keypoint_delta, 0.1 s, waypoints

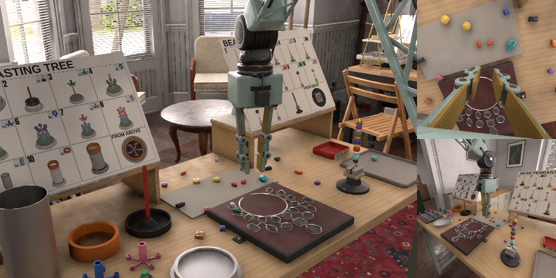R 111 460 1077, 0 100 -2, 96 1 27, 31. Base. Camera 559, -1 34 94, 100 2 0

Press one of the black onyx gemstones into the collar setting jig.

R522503553501501503500500507 B500500500
